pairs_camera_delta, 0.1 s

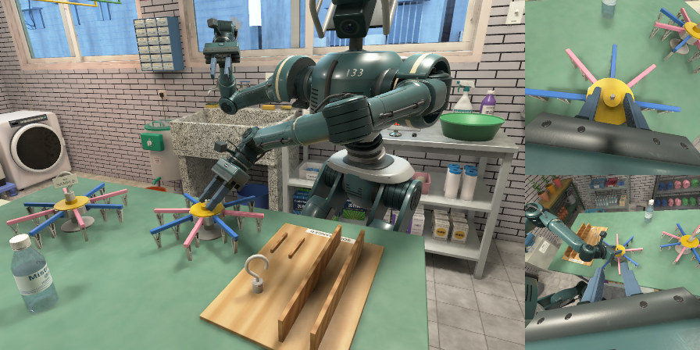R -131 -307 978, -2 86 -50, -100 2 6, 30. L -146 72 845, -61 78 -10, -51 -30 81, 41. Base. Camera 462, -4 -93 -37

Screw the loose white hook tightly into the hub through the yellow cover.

R: position x=+0 y=+0 z=+0 | L: position x=+0 y=-3 z=-1 | base forward=+0 left=+0 turn_left=+0.0
